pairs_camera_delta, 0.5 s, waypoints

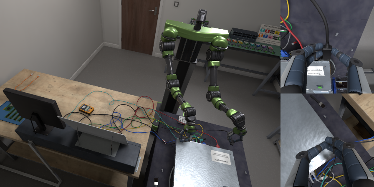R 329 370 1279, -46 85 26, -73 -53 44, 0, tips 0 -7 142, 12 4 146, -12 3 147. L 750 379 1321, -16 79 60, 92 33 -19, 19, tips 0 18 145, 12 -19 146, -12 -18 146. Base. Camera 2107, 8 -70 -70

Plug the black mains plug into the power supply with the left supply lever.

R: position x=-2 y=+12 z=+12 rotation rx=+0.0 ry=+0.0 rz=+0.0 thumb thumb_x=+0 thumb_y=+13 thumb_z=-7 index index_x=+0 index_y=-11 index_z=-7 middle middle_x=+0 middle_y=-11 middle_z=-7 | L: position x=-9 y=+40 z=+10 rotation rx=-0.5 ry=+0.2 rz=-0.1 grip=-15 thumb thumb_x=+0 thumb_y=-31 thumb_z=-17 index index_x=+0 index_y=+27 index_z=-13 middle middle_x=+0 middle_y=+26 middle_z=-12 | base forward=+0 left=+0 turn_left=+0.0
